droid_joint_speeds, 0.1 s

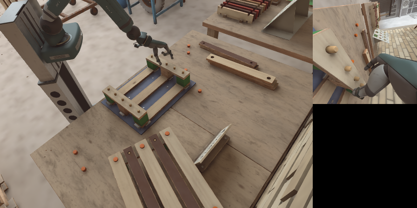R joints 15 42 109 -24 -53, 660 -175 977, 28 -57 -77, 90 43 1, 43, tips 15 7 125, 15 87 126, 7 43 74. Torso joints 729. Base. Camera 603 -1115 1738, -3 63 -77, 99 -10 -12

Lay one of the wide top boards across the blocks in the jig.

[-0.32, -0.14, -0.06, 0.40, 0.32, 0.52, 0.000, 0.000, 0.000, 0.000, 0.000, 0.000, 0.000, 0.000, 0.000, -0.001, 0.000, 0.000, 0.00]
